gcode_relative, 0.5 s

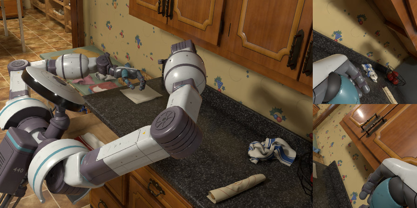R 746 -84 1340, 49 16 -86, 56 69 45, 11, tips 21 42 153, 30 74 155, 6 74 154. L 693 233 1129, -25 -93 -28, -97 26 0, 24, tips 21 -36 153, 30 -81 154, 6 -80 154. Base. Camera -306 -1171 1957, 55 68 -47, 79 -60 6

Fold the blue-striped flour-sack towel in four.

T1 G91 G1 X23.1 Y-48.5 Z-79.2 A-3.7 B3.2 C4.5 S22.9
T1 M100 (thumb) -0.1 -2.1 0.7
T1 M100 (index) 0.0 1.9 0.0
T1 M100 (middle) 0.0 1.7 0.7
